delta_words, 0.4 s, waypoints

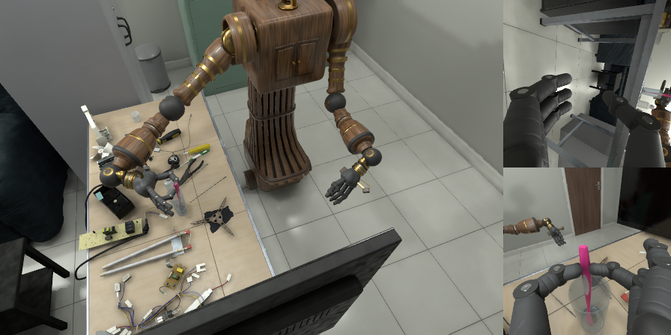R -291 838 581, 98 14 -17, -17 0 -99, 8, tips 0 -15 129, 23 82 143, 0 10 130, -23 82 143. L 286 1078 693, -72 49 -48, -45 -87 -21, 43, tips 0 31 145, 23 -30 146, 0 -30 146, -23 -29 146. Camera 1731, -3 78 62, 100 4 0

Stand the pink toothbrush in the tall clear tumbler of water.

R down 1 tipaway 0 open 2t500498500i500500500m500502500r500500500 L right 0 open 1t500500500i500501500m500500500r500500500
